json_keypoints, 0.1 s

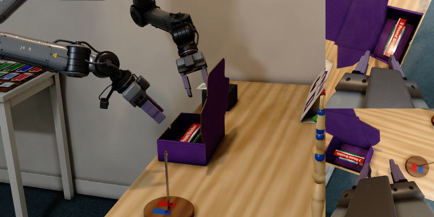R 284 -236 196, 62 25 -74, 44 -90 7, 56. L 309 77 166, 38 -44 -82, -92 -25 -29, 56. Base. Camera 809 -1534 730, -34 87 -35, 94 35 -5
{"right": {"points": [208.8, -266.1, 284.7, 267.2, -202.5, 193.1, 300.3, -270.5, 198.4]}, "left": {"points": [263.5, 129.7, 263.7, 273.7, 68.0, 154.4, 343.8, 86.9, 176.7]}, "base": [0.0, 0.0, 0.000]}

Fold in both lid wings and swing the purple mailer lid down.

{"right": {"points": [248.6, -264.6, 296.4, 293.5, -191.7, 204.2, 343.1, -247.9, 214.9]}, "left": {"points": [253.5, 172.5, 282.8, 285.0, 109.4, 178.5, 348.9, 136.9, 208.8]}, "base": [0.0, -0.1, 0.000]}
